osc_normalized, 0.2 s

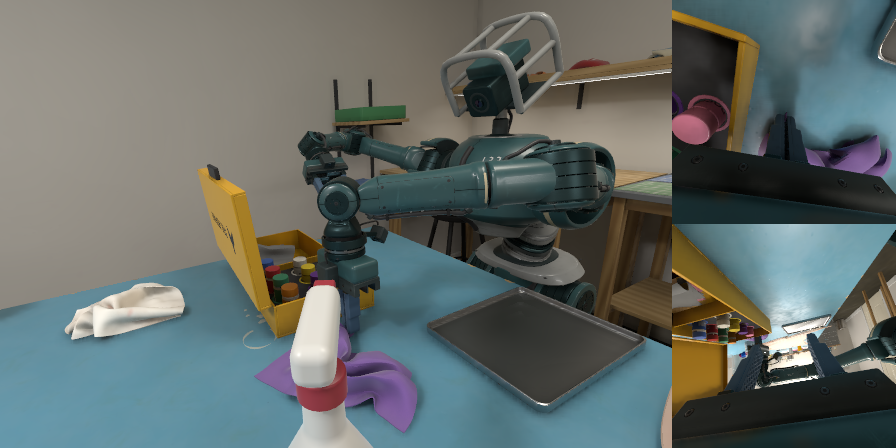R 437 -124 153, 0 82 -57, -100 0 0, 60. L 578 213 16, 0 5 -100, -11 99 5, 2. Base. Camera 792 669 338, -38 -88 -29, -91 41 -6

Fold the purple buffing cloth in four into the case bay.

[0.000, 0.000, 0.000, 0.000, 0.000, 0.000, -0.10, 0.001, -0.001, 0.032, 0.000, 0.000, 0.000, 0.92, 0.000, 0.000, 0.000]
